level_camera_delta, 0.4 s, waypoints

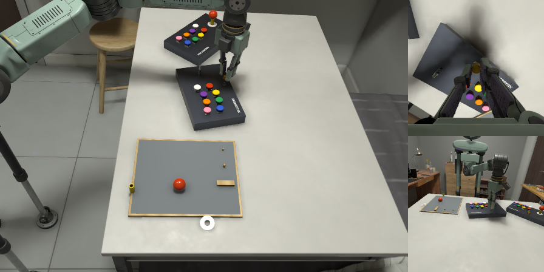R 120 701 865, 0 100 0, 81 0 -58, 16. Camera 789, 5 76 65, 100 -7 0

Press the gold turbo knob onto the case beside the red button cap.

R499505498500500500491
